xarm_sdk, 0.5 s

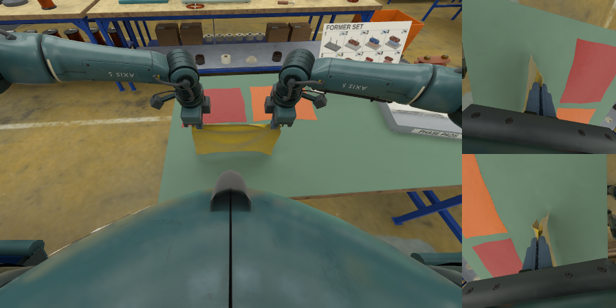R 498 -139 1017, 21 0 -98, -98 -1 -21, 2. L 497 100 1017, 22 0 -98, 98 0 22, 2. Base. Head 0 55. Camera 101 0 1420, 57 0 -82, 0 -100 0
right.set_servo_cartesian([498.2, -138.5, 1016.9, -167.6, -0.3, -89.8])
right.set_gripper_position(15)
left.set_servo_cartesian([497.4, 99.7, 1017.3, 167.6, 0.3, 90.2])
left.set_gripper_position(18)
base.move(0.0, 0.0, 0.0)
head.move(-0.1, 55.1)

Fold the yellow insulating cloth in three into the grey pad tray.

right.set_servo_cartesian([501.2, -138.3, 1071.1, -162.2, -0.3, -89.7])
right.set_gripper_position(23)
left.set_servo_cartesian([501.1, 100.1, 1070.7, 162.2, 0.4, 90.1])
left.set_gripper_position(24)
base.move(0.0, -0.1, 0.0)
head.move(0.0, 55.1)
